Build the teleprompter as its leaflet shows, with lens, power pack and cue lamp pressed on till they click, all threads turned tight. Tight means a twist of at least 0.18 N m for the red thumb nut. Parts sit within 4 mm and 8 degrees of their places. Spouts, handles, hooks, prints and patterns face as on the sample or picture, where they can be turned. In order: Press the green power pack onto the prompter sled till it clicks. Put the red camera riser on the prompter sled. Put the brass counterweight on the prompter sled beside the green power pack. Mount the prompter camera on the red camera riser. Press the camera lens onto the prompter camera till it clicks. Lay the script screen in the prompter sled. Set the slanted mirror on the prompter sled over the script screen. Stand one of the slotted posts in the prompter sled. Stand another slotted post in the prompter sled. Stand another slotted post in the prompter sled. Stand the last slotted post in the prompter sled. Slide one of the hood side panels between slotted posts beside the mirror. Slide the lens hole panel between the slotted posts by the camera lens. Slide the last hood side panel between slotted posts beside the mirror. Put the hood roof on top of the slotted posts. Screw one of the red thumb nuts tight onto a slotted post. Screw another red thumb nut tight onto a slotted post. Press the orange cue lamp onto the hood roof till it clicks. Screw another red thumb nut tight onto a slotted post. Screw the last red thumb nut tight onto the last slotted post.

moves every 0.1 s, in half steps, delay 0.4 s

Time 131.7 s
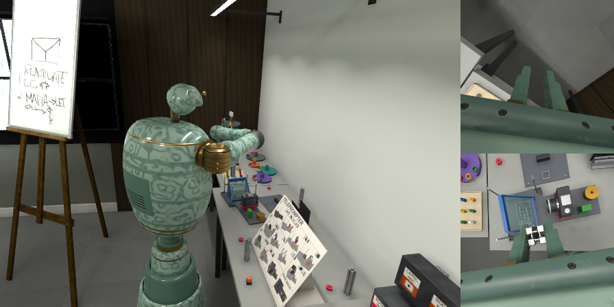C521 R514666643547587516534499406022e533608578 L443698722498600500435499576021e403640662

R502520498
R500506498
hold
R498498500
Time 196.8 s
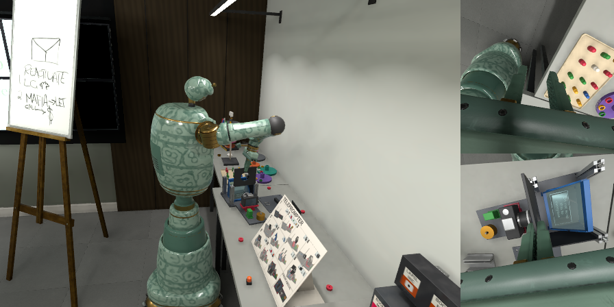C521 R530681648475597491467500594003e559594591 L469690751499600501594500534032e398642757

R500570500
R500570498
R500562498
R500552500
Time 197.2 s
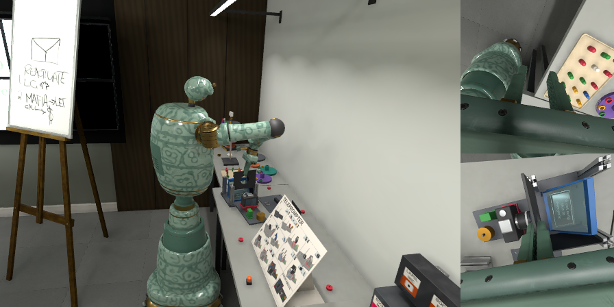C521 R530688648475596491467500594003e559598593 L469690751499600501594500534032e398642757

R500538500
R498528500
R500518498
R500510498
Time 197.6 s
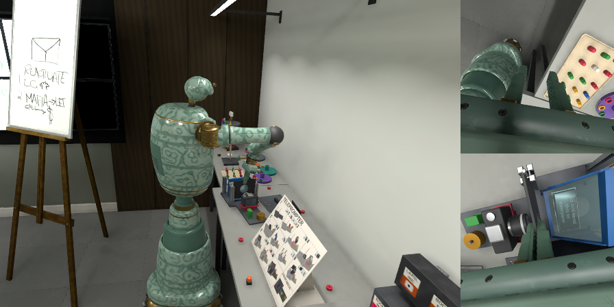C521 R530703648475596491467501594003e560609596 L469690751499600501594500534032e398642757

hold
hold
R498500500500500500510
hold
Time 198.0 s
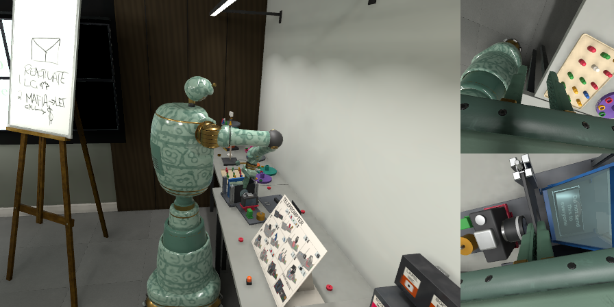C521 R530709648475597491467501594003e559613597 L469690751499600501594500534032e398642757

R500500500
hold
R500496500
R498480500
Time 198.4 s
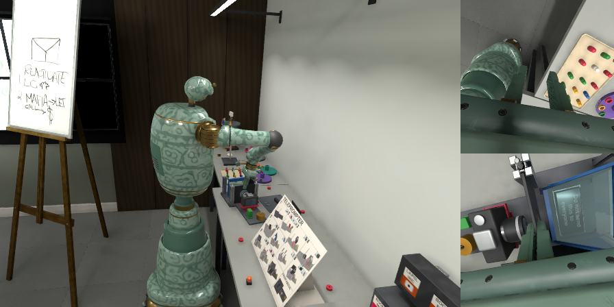C521 R530710648476597491467501594013e559614597 L469690751499600501594500534032e398642757

R500458498500498500500
R503436496
R511424490500494500513
R529440476500482500500
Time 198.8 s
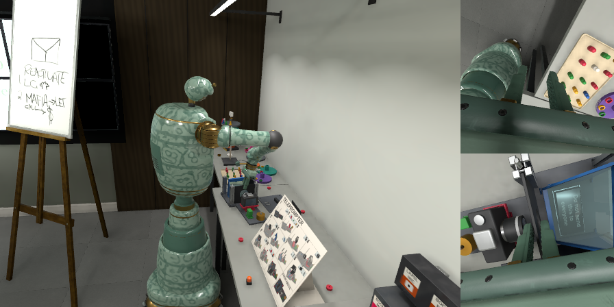C521 R530709648476597491467501594013e559614597 L469690751499600501594500534032e398642757

R549468457498470500500
R560490448498464500500
R564500447498462500500
R562504449500464500500
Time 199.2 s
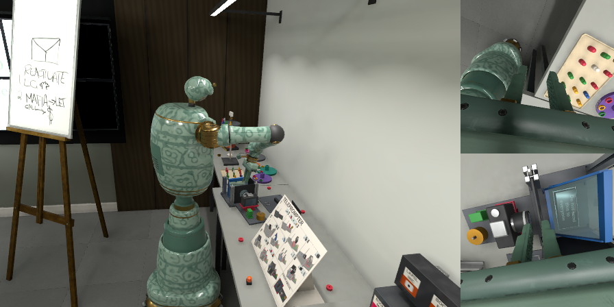C521 R532696647476597491463500593026e560605594 L469690751499600501594500534032e398642757

R562506447500464500500
R562504447500464500500
R564504449498464498500
R564504449498464498500
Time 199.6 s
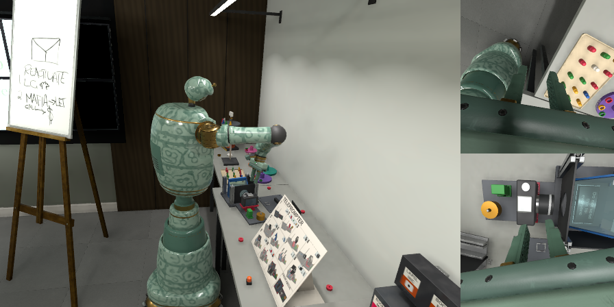C521 R544694637479596484440500580026e560603584 L469690751499600500594500534032e398642757

R562504449500462500500
R562504449500462500500
R564504449500464498500
R564504449500464498500
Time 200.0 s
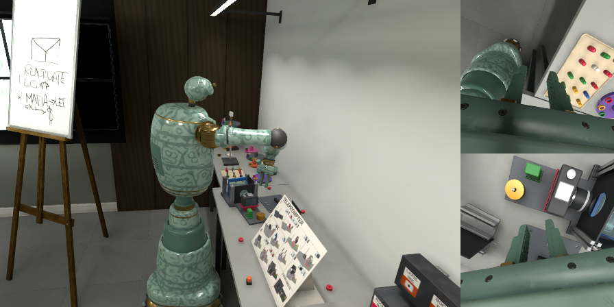C521 R559695624484596479419500559026e559606574 L469690751499600501594500534032e398642757

R562502449500462498500
R562504449500462500500e493502475
R564504449498464500500
R564504451498464498500
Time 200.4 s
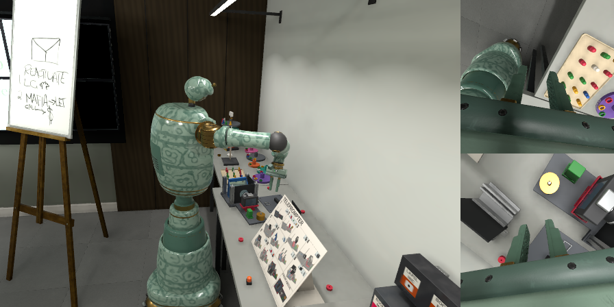C521 R571696615489596476408499539026e558607568 L469690751499600501594500534032e398642757

R562504451500464498500
R558504454500466498500
R551508459500470498500
R538516469500476500500
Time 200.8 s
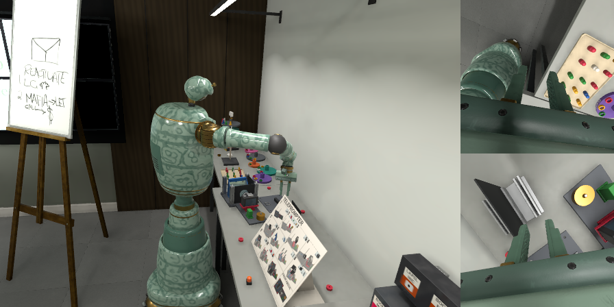C521 R586697603497596474400499509026e557609562 L469690751499600501594500534032e398641757

R527522478500484500500
R515516490500492498500
hold
hold
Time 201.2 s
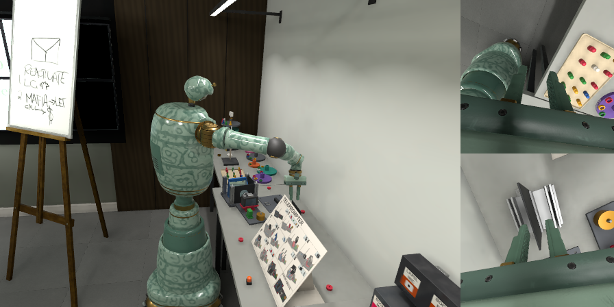C521 R596699595502596474401499489026e556611559 L469690751499600501594500534032e398641757

hold
R500510500
R500524500
R498534500
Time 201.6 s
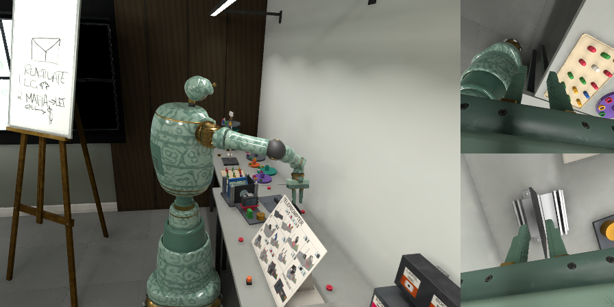C521 R598701593504596474401500484026e555614559 L469690751499600501594500534032e398641757

R498538500500498502500
R498532498
R498522500
R498512500
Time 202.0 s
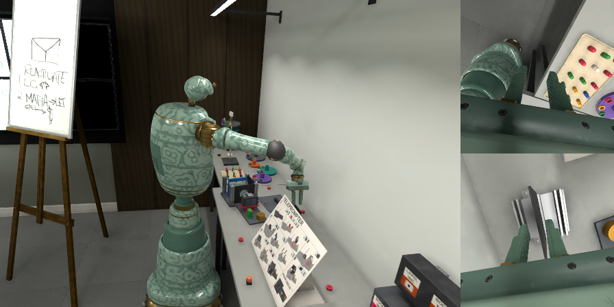C521 R598706593504596474401500484026e556616560 L469690751499600501594500534032e398641757

hold
hold
hold
R502498500502502500484
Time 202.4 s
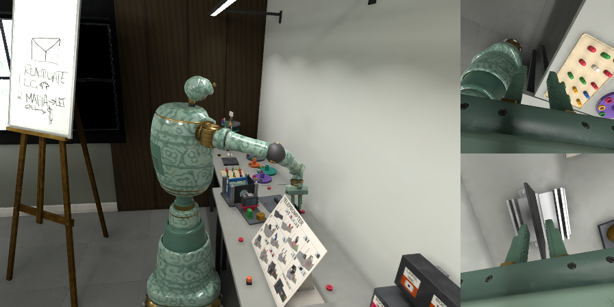C521 R598711593503596474401499483026e556619562 L469690751499600501594500534032e398641757

R502498500502502500474
hold
hold
hold
R500496498
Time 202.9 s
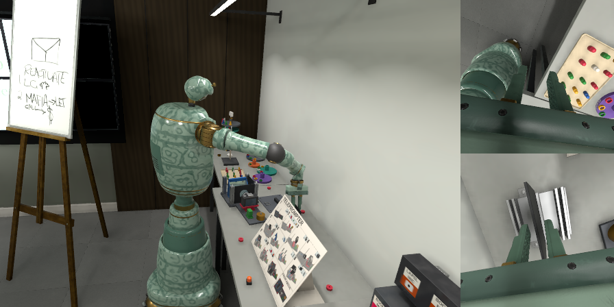C521 R598711593503597474401499484008e556619562 L469690751499600501594500534032e398641757

R500480498
R500458500
R498434500
R494418503e497454480
R478414515
R455420528
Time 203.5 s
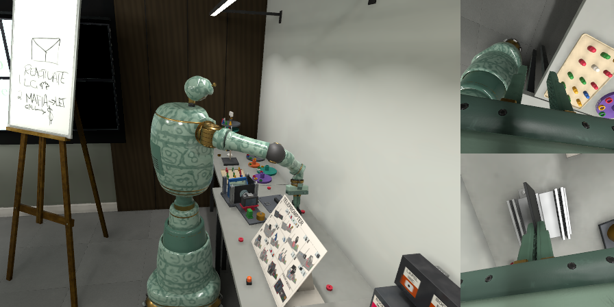C521 R598710593503597474401499484002e556618561 L469690751499600501594500534032e398641757

R433440541
R420456551
R414466554
R413468556
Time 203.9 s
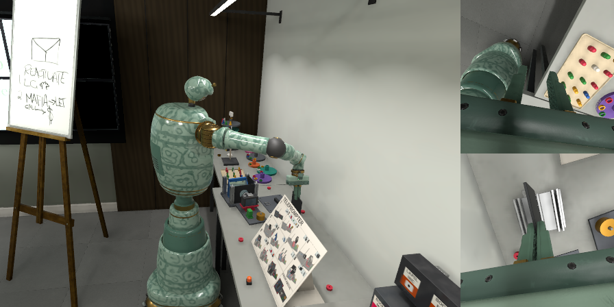C521 R595692595504597475401500484002e554608556 L469690751499600501594500534032e398642757

R411468556
R413466556
R412466554
R412468554
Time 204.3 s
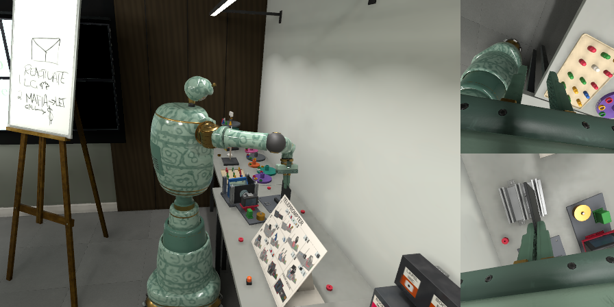C521 R582684604504597475401500484002e554604556 L469690751499600501594500534032e398642757

R418470551
R427472546
R444480536
R459486526
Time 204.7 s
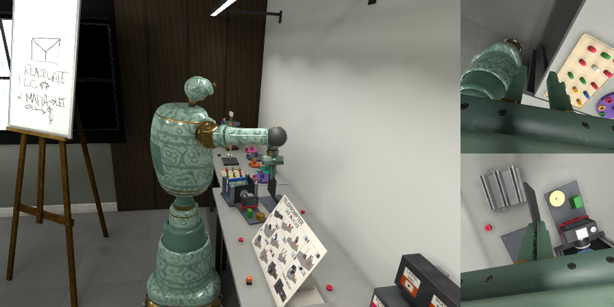C521 R561676617504597475401500484002e556596565 L469690751499600501594500534032e398642757

R478492513
R491496505500500500500
hold
hold
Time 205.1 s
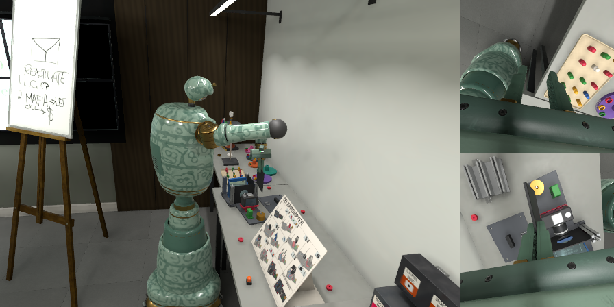C521 R548671626504597474401500484002e557592574 L469690751499600501594500534032e398642757

B500500501
B497502509
B491504525
B484507542
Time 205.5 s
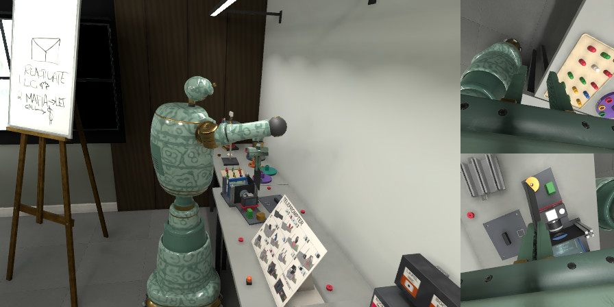C521 R546670627504597474401499484002e558591575 L469690751499600501594500534032e398642757

B479509556
B476510564
B476510567
R502500498 B477510565
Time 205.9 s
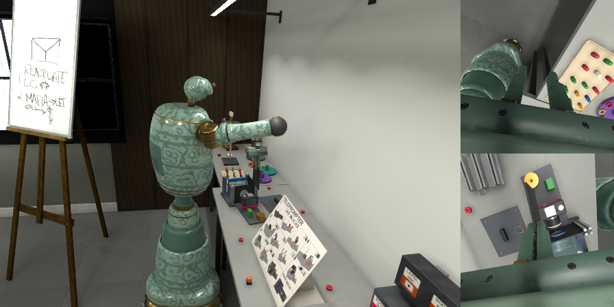C521 R544670632504597475402499479002e558591578 L462690752499600501592501538032e392642756

B479510558
B483508545
B489505530
hold
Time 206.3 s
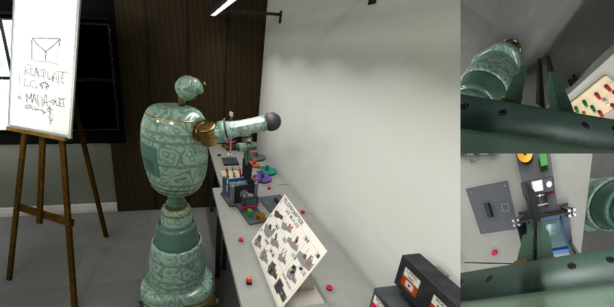C521 R531670649510597476408499461002e555591598 L428690752499600500584500555032e361642744

hold
hold
hold
hold
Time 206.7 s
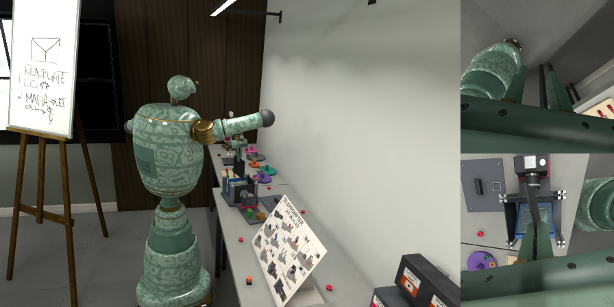C521 R521670659513597477413500451002e550591614 L406690749500600500577500564032e337642730

hold
hold
R484494498500506500500
R462488496500512500500
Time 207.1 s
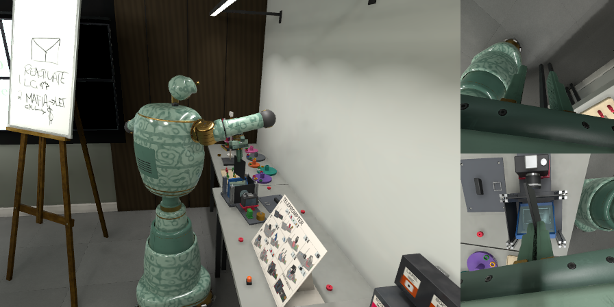C521 R522670659512597477413500451002e551591614 L407690749499600500577500564032e338642730

R442486495500516500500
R434490494498520500500
R446502494498518500500
R462514496500512502500
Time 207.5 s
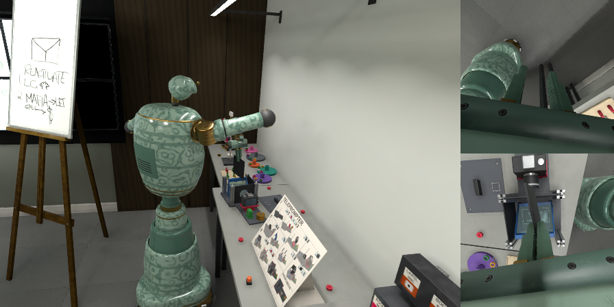C521 R519669659512597477411500455002e550589616 L408690749499600500577500564032e338642730

R480514498
hold
hold
hold
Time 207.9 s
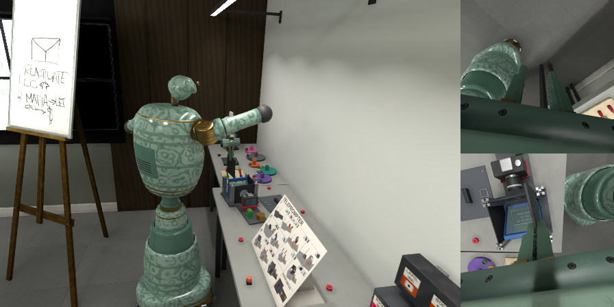C521 R508669658509596475406500465002e547587623 L407690749499600500577500564032e338642730

R498516500500502500500
R498530500
R498532500
R500524500
R500522500
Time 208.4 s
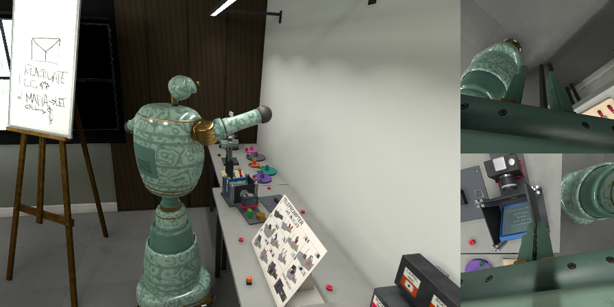C521 R507670658508596475406499466002e547588623 L407690749499600500577500564032e338642730

R500520500
R500516500
R500510500
R498508500
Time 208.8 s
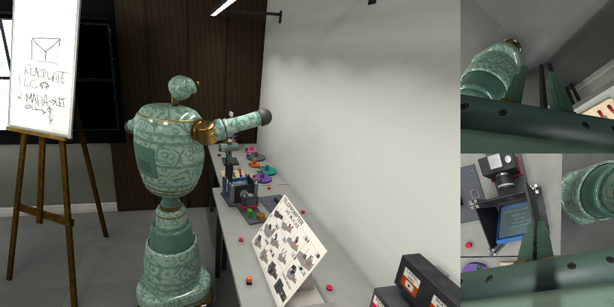C521 R506676658508596475406499467002e547592625 L407690749499600500577500564032e338642730

R498506500
hold
hold
hold
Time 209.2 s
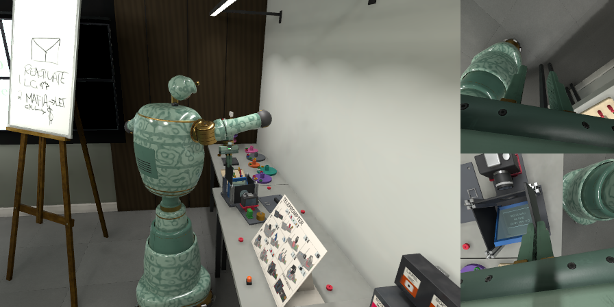C521 R507680658508596475406499467002e548594626 L407690749499600500577500564032e338642730

R500516498
R500538498
R500556500
R500566500
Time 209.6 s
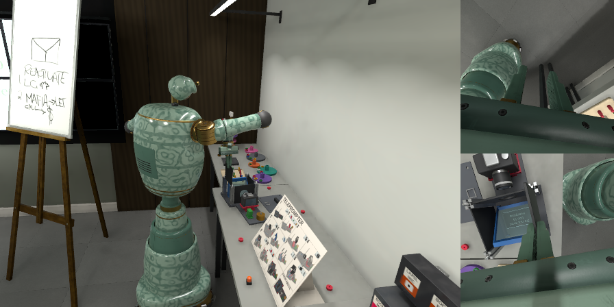C521 R506681658508596475406499467002e548595626 L407690749499600500577500564032e338642730

R500570500
R500568500
R498562498
R498552498
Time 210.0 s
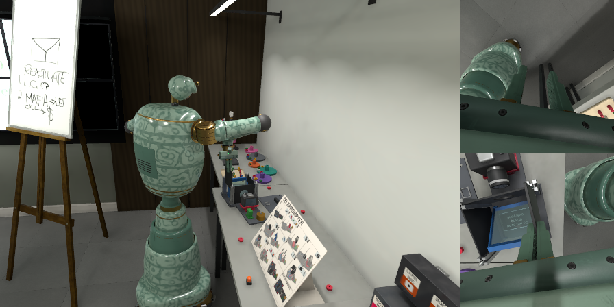C521 R506690658508596475406499467002e548600628 L407690749499600500577500564032e338642730

R500540500
R500528500
R500518500
R500510500
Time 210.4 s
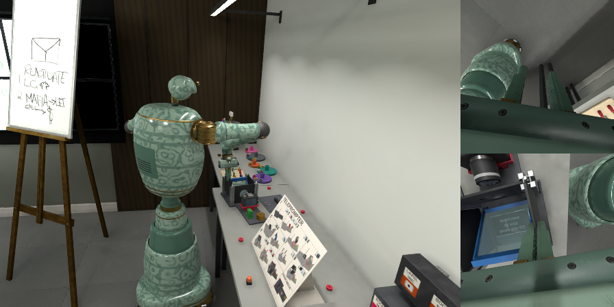C521 R506705658508596475406499467002e547613631 L407690749499600500577500564032e338642730

hold
hold
R500498500
hold
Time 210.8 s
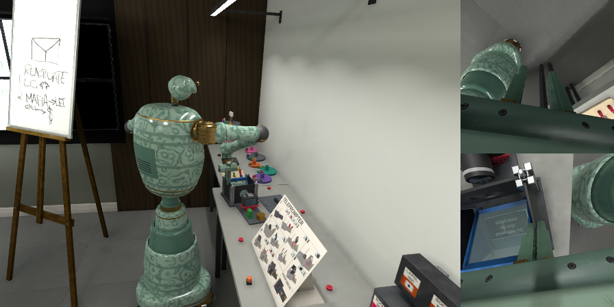C521 R507709658508596475406499467002e546616631 L407690749499600500577500564032e338642730

hold
hold
R500500500500500500510
hold
hold
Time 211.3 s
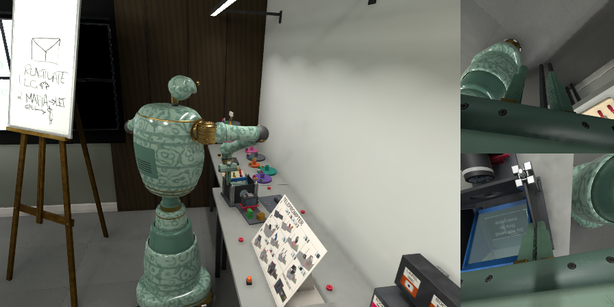C521 R507709658508596475406499467002e546616631 L407690749499600500577500564032e338642730

hold
R498498498
R498486498
R500466498
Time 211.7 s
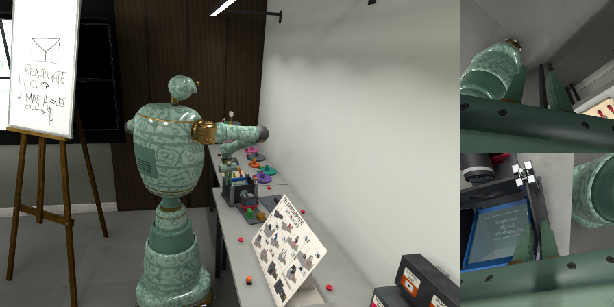C521 R507709658508596475406499467012e546616631 L407690749499600500577500564032e338642730

R504444499
R513426499502500500526
R542436497504500501500
R575460496506502501500
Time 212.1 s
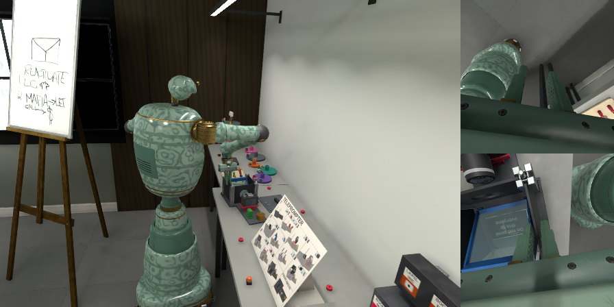C521 R506708658508596475406499467012e547616631 L407690749499600500577500564032e338642730

R599482495508502502500
R606494495510500502500
R608500495510500502500
R608500495510502502500
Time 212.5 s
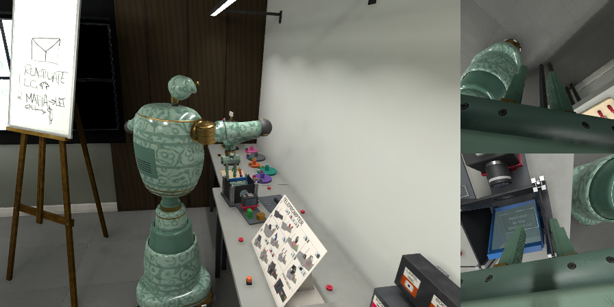C521 R515694658507597478406500467038e551605621 L407690749499600500577500564032e338642730

R608500495510502502500
R607500497510500502500
R603510496510500502500
R599524495510502502500
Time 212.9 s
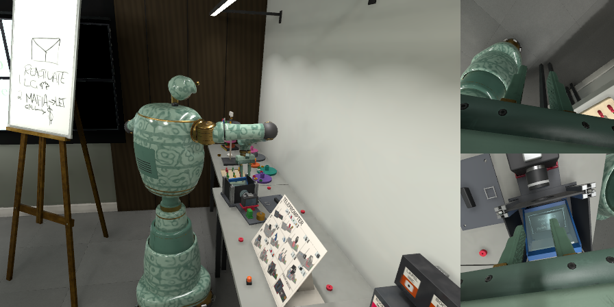C521 R535693657505599484405500468038e554605607 L407690749499600500577500564032e338642730

R589548495508502502500
R579568497508500502500
R570580499506500501500
R566584500506500499500
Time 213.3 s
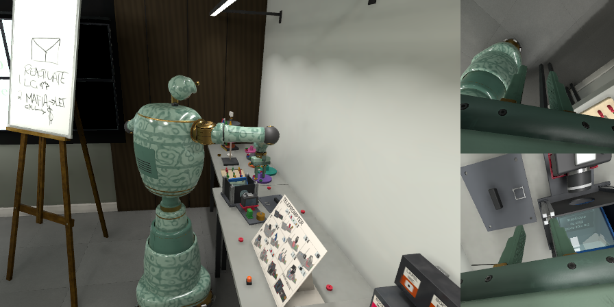C521 R559696656502600491405499469038e554609595 L407690749499600500577500564032e338642730

R558582498506500499500
R549578499506500499500
R534564501
R520550502504500499500
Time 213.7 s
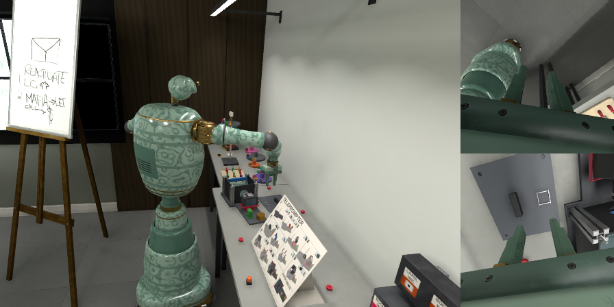C521 R575712655500600495405499469038e553619599 L407690749499600500577500564032e338642730

R510530502
R504514501
R500502502500500500500
hold
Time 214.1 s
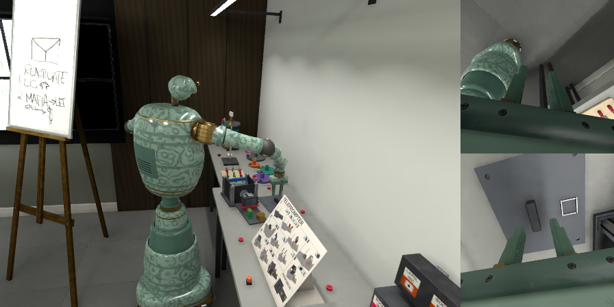C521 R583724654500600498405499469038e552627604 L408690749499600500577500564032e338642730

hold
R498518498e497506512
R500536498
R500542498
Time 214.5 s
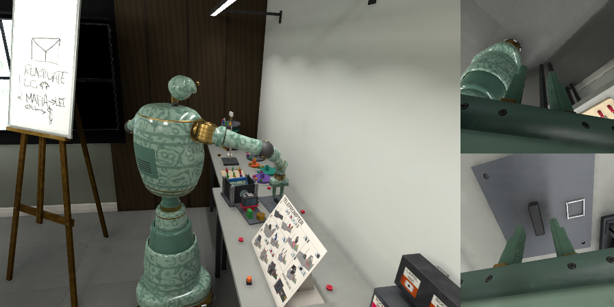C521 R584727655499600499405499469038e551630606 L407690749499600500577500564032e338642730

R500532500
R498518498
R498506498
hold
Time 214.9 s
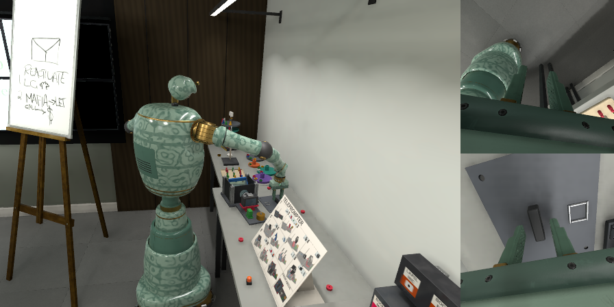C521 R584732654499600499405499469038e550632608 L407690749499600500577500564032e338642730

hold
R502498500500500500484
R502498500500500500462
hold
R500496500
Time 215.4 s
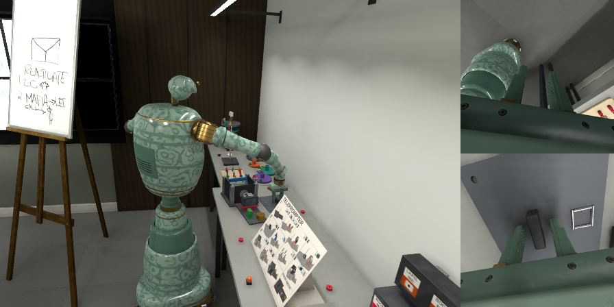C521 R584735654500600499405499469038e548636610 L407690749499600500577500564032e338642730

R500478500
R498456500
R496430499500504500500
R494410501500506500500
